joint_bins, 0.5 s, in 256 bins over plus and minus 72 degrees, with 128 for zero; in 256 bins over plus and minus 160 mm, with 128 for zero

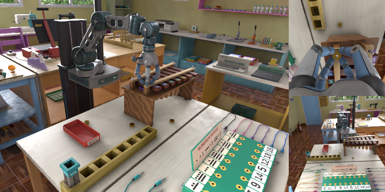R joints 53 -61 30 69 0 81 -122, 606 -73 257, 0 0 -100, -64 77 0, 24, tips 0 -21 158, 21 0 158, 0 22 158, -22 0 159. Torso joints 567. Base. Camera 1201 -846 642, -56 71 -44, 77 63 5

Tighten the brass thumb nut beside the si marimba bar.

126 131 126 131 127 127 235 10 128 140 123 113 128 119 128 111 119 147 128 119 129 128 128 128
